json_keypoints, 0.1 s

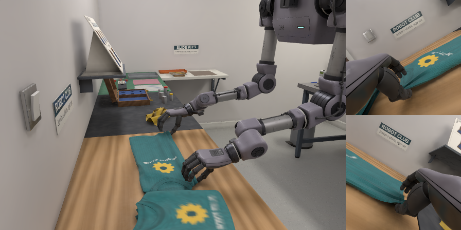R 540 -220 32, 49 16 -86, 87 2 50, 39, tips 15 20 124, 23 74 125, 5 74 125, -13 74 122, -34 75 110. L 522 212 32, 49 -14 -86, -87 -2 -50, 40, tips 15 -19 125, 23 -74 126, 5 -74 125, -13 -74 121, -34 -75 109. Base. Camera 732 987 501, -18 -94 -31, -98 19 -1
{"right": {"points": [481.4, -239.2, 134.6, 514.7, -220.3, 17.1, 565.8, -218.9, 46.5], "thumb": [14.9, 19.8, 124.5], "index": [22.9, 73.6, 125.3], "middle": [5.0, 74.0, 125.2], "ring": [-13.2, 74.3, 121.7], "little": [-33.9, 74.8, 109.8]}, "left": {"points": [462.8, 229.1, 135.1, 496.3, 211.3, 17.3, 548.2, 212.7, 47.1], "thumb": [15.4, -19.2, 124.6], "index": [22.9, -73.8, 125.5], "middle": [5.0, -74.2, 125.0], "ring": [-13.2, -74.3, 121.4], "little": [-33.9, -74.8, 109.3]}, "base": [0.0, 0.0, 0.000]}

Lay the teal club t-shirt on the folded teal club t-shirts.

{"right": {"points": [479.3, -239.9, 136.6, 512.5, -220.9, 19.1, 563.6, -219.5, 48.5], "thumb": [14.8, 19.3, 124.5], "index": [23.0, 73.7, 125.3], "middle": [5.0, 74.2, 125.3], "ring": [-12.8, 74.6, 121.7], "little": [-33.7, 74.1, 109.2]}, "left": {"points": [459.7, 228.7, 137.1, 493.2, 210.9, 19.4, 544.9, 212.2, 49.0], "thumb": [15.4, -19.3, 124.6], "index": [23.4, -74.3, 125.7], "middle": [5.0, -74.6, 124.9], "ring": [-13.2, -74.5, 121.3], "little": [-33.7, -74.9, 109.3]}, "base": [0.1, -0.2, 0.000]}
